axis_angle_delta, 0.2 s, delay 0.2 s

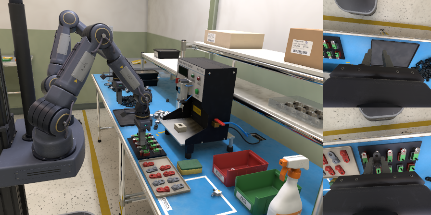R 432 -70 60, 0 0 -100, -2 100 0, 21. L 389 271 153, 0 0 -100, -2 100 0, 30. Base. Camera 139 -1120 622, 32 88 -34, 94 -33 5

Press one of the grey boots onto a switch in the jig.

right position: 0.0 0.1 -2.1; gripper: 0.0
left position: 0.0 0.0 0.0
base: 0.0 0.0 0.0
